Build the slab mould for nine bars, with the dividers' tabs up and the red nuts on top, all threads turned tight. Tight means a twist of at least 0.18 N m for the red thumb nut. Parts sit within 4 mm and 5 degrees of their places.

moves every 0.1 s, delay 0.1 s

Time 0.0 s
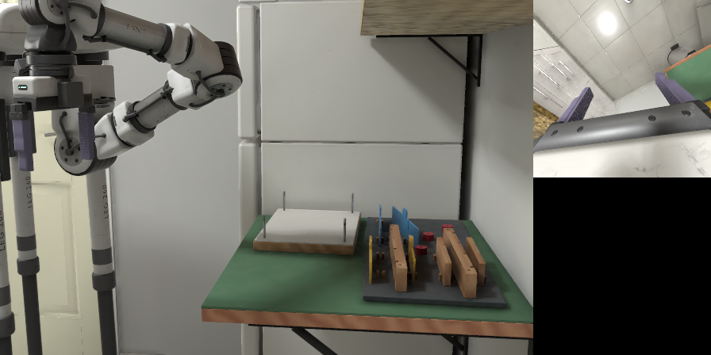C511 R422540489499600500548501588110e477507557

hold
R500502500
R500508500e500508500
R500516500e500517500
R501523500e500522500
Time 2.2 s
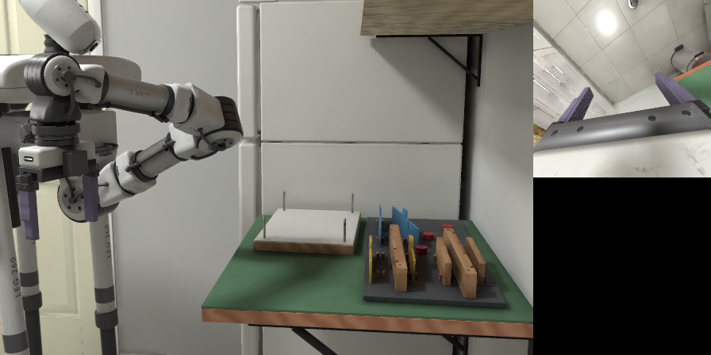C511 R422565490499600500548501588110e478532558

B535500548
B542501558
B546502564
B547502565
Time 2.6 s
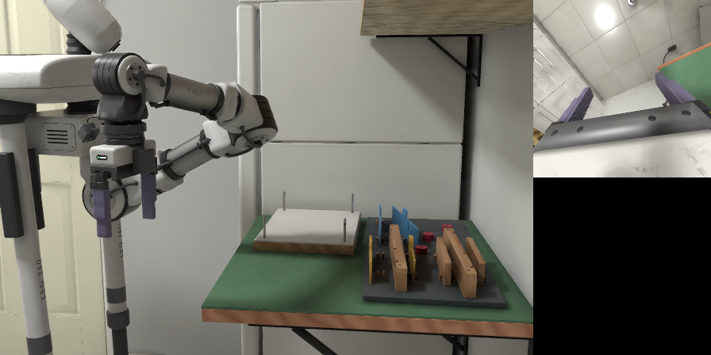C511 R451565494499600500536500593110e497532569

B544501561
B537501552
B528500540
B517500525
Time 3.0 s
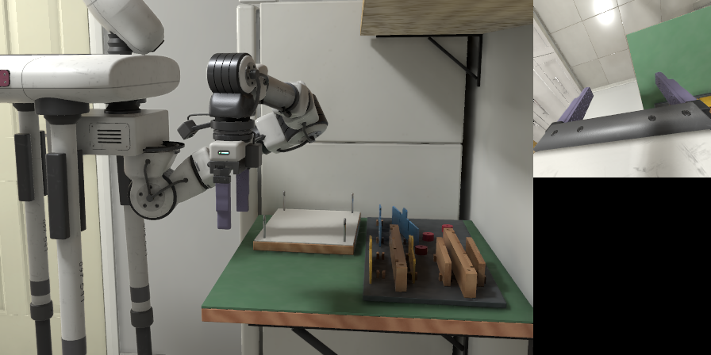C511 R490565506499600500518501598110e522532588

hold
hold
hold
hold
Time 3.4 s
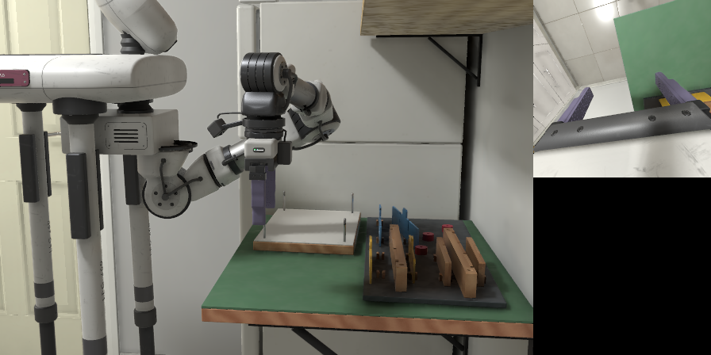C511 R499565510499600499514501599110e527532593

hold
hold
hold
B500496500
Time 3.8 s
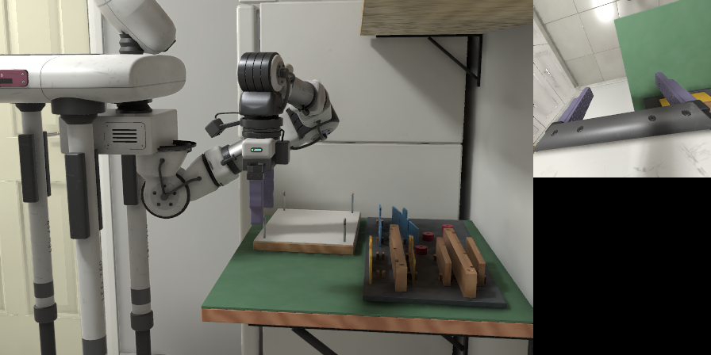C511 R499565510499600499514501599110e527532593

B500488500
B500479500
B500471500
B500469500
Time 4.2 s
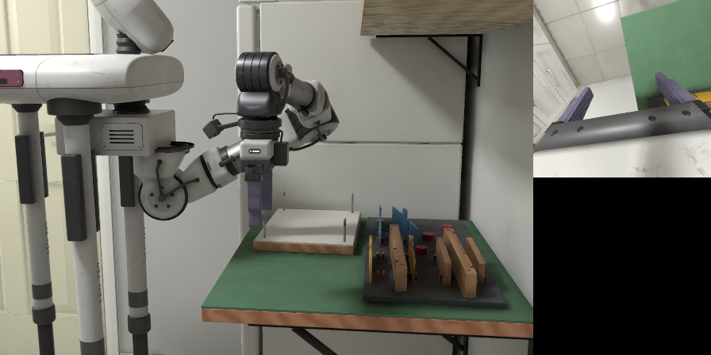C511 R497565502499600499514501599110e525532585

B500471500
B500478500
B500488500
hold
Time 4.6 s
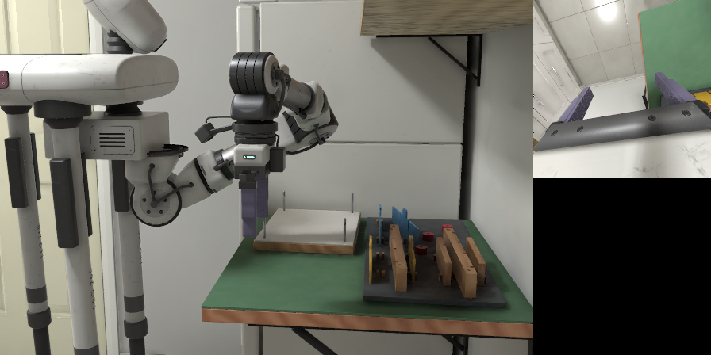C511 R496565492499600500514500599110e524532576

hold
hold
hold
hold
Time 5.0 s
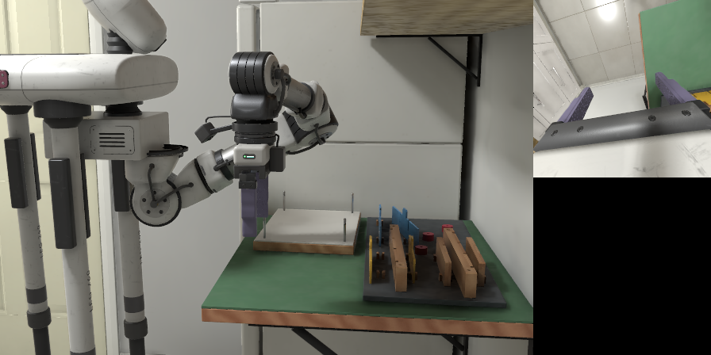C511 R496565493499600500514501599110e524532576

hold
R508501508500499500460
R518503518500496500460
R529506528500488500460
R537509535500479500500
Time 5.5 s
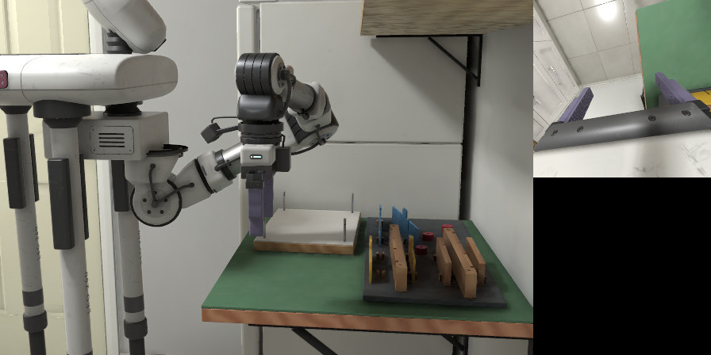C511 R501566498499600499509501600110e525534584

R540510539500473500500
R540511540500470500460
R540511540501470500460
R541510540501470500460
